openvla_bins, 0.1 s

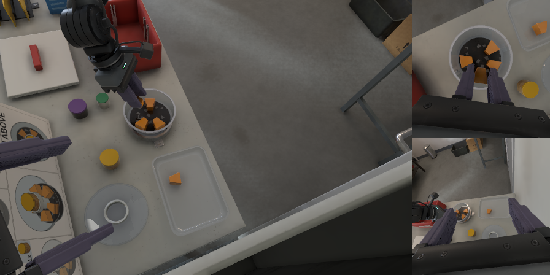R -138 55 292, 56 -18 81, 49 86 -15, 94. L -171 -99 687, 25 51 82, -21 86 -47, 26. Camera 1497, 16 -44 -88

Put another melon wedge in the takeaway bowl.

128 128 128 128 128 128 255 128 128 128 128 128 128 63
